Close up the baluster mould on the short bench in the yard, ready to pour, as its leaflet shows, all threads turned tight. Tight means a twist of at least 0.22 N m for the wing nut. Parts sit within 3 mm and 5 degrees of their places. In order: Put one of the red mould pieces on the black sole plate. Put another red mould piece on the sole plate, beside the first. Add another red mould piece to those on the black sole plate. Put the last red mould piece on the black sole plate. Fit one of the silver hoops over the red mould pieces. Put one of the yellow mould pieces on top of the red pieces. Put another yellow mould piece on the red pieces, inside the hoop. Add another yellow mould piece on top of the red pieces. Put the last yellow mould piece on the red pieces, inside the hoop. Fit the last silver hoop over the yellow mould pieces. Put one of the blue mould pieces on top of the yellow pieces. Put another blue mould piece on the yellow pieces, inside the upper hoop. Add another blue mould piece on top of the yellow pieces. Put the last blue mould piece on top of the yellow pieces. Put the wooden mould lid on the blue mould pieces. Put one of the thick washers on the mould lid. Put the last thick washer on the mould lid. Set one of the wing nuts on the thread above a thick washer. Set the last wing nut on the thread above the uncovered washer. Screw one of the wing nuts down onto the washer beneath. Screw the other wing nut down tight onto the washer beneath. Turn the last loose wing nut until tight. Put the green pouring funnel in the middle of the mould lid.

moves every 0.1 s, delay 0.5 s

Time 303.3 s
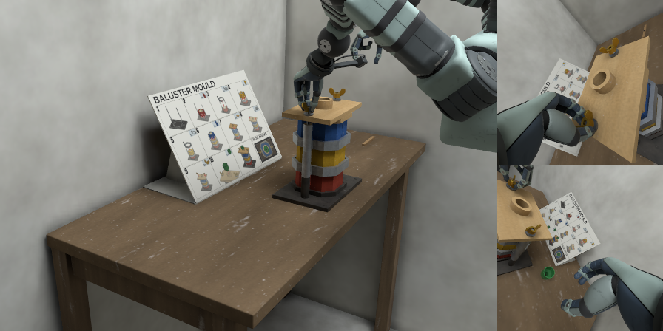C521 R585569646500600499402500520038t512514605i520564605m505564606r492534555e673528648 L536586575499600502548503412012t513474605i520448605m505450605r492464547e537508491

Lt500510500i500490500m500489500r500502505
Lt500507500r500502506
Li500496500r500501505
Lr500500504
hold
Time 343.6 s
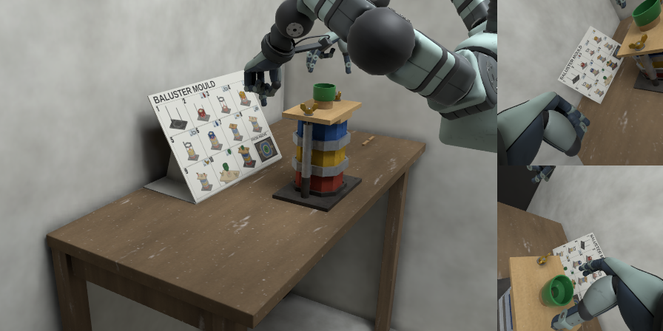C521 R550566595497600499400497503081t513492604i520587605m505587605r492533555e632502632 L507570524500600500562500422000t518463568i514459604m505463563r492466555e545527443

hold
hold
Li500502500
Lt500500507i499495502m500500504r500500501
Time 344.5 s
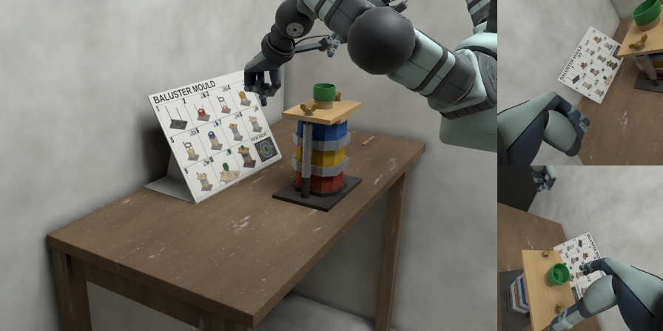C521 R563557598497600499400497503081t513489603i520589604m505590605r492533555e647502635 L507570524500600500562500422000t518463568i514459605m505463563r492466555e545527443

Lm500484500r501479500
Lr501491498
hold
hold
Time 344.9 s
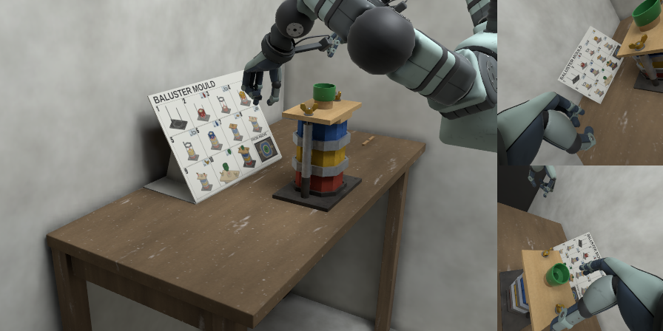C521 R563557598497600499400497503081t513489603i520589604m505590605r492533555e647502635 L507570524500600500562500422036t514485602i515427608m504446598r490458589e545527443

Lm500499500
hold
hold
hold
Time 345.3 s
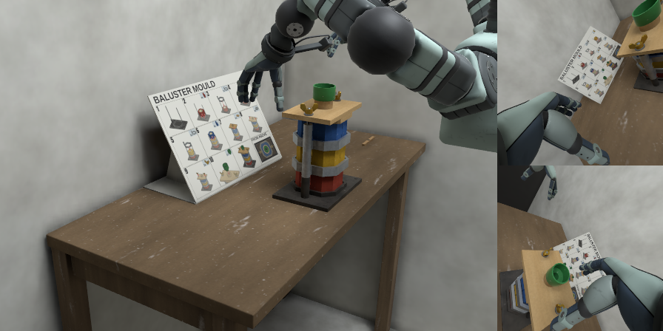C521 R563557598497600499400497503081t513489603i520589604m505590605r492533555e647502635 L507570524500600500562500422081t513510603i517415606m503412605r489413603e545527443

hold
hold
hold
hold
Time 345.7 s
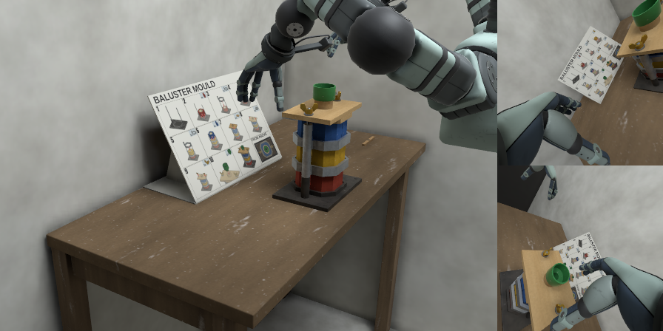C521 R563557598497600499400497503081t513489603i520589604m505590605r492533555e647502635 L507570524500600500562500422081t513510603i517415605m503411605r489410602e545527443

hold
hold
hold
hold
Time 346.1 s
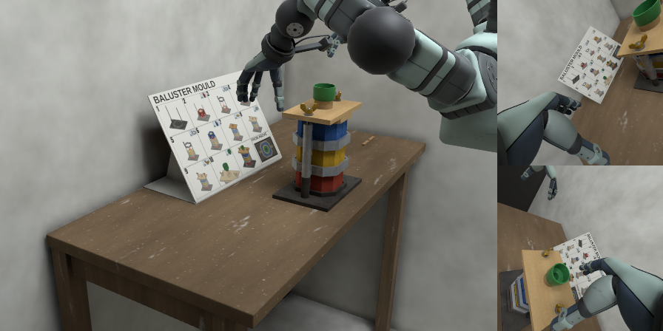C521 R563557598497600499400497503081t513489603i520589604m505590605r492533555e647502635 L507570524500600500562500422081t513510603i517415605m503410605r489410602e545527443

done
